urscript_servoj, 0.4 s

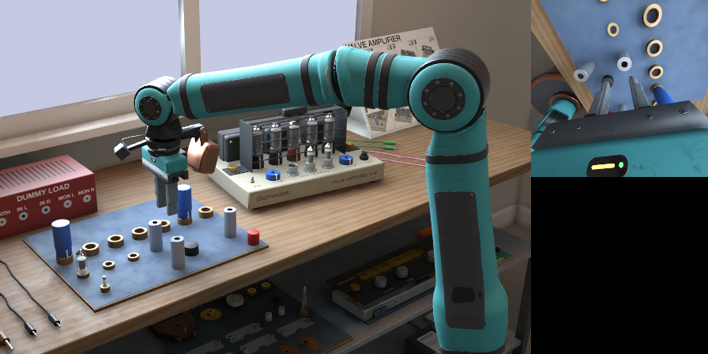R joints -18 5 99 0 76 122, 671 194 113, 0 -1 -100, 97 -25 0, 33. Camera -352 1100 762, 59 -70 -40, -76 -64 1
servoj([-0.3099, 0.0824, 1.7334, -0.0066, 1.3207, 2.1333])
rq_move(177)

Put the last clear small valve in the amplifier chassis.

servoj([-0.4501, 0.1945, 1.6181, -0.0049, 1.3235, 2.2446])
